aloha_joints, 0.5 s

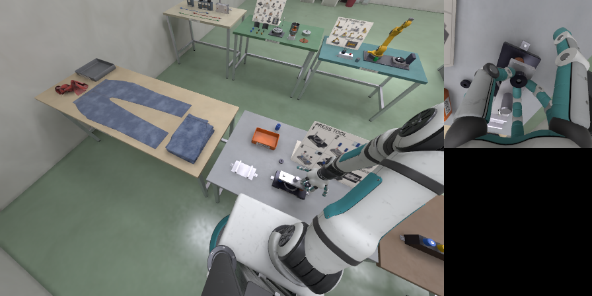R joints 17 36 126 0 17 -166, 442 -118 963, 0 0 -100, -85 52 0, 27, tips 0 -22 147, 89 -29 145, 12 19 147, -13 15 146, -99 -32 141. Torso joints 860. Base. Camera 5 216 1790, 46 22 -86, 42 -91 0
[0.303, 0.631, 2.207, 0.000, 0.300, -2.892, 0.17, 0.000, -0.022, 0.147, 0.089, -0.029, 0.145, 0.012, 0.019, 0.147, -0.013, 0.015, 0.146, -0.099, -0.032, 0.141, 0.860, 0.000, 0.000, 0.000]

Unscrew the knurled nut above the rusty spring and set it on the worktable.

[0.307, 0.628, 2.209, 0.001, 0.302, -2.945, 0.25, 0.000, -0.028, 0.146, 0.098, -0.031, 0.140, 0.017, 0.024, 0.147, -0.017, 0.023, 0.146, -0.103, -0.033, 0.138, 0.860, 0.000, 0.000, 0.000]
